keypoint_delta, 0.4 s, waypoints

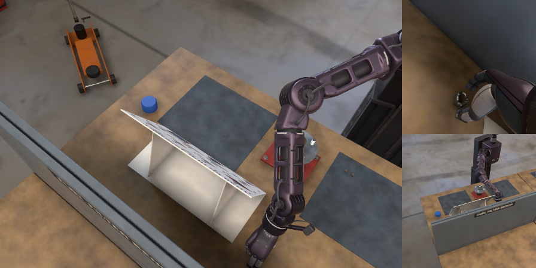R 168 945 218, 0 100 0, -62 0 -78, 49, tips 13 8 105, 19 69 105, 5 70 105, -8 33 56, -18 33 50. Base. Camera 974, 0 84 55, 100 0 0

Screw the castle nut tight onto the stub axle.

R500518500497500495503499502t500502500i500500500m500498500r500500500l500500500 B500500500
